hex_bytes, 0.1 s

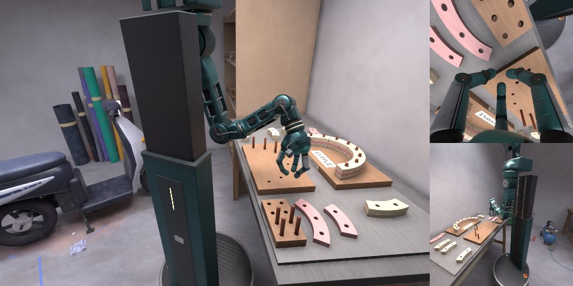R 260 431 636, 0 100 1, -46 -1 89, 22, tips 0 -20 153, 17 10 152, -17 10 152. Base. Camera 573, -2 43 90, 100 5 0

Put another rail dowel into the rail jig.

8ED6C78018037F3909D98800800800800800800800800800800800800
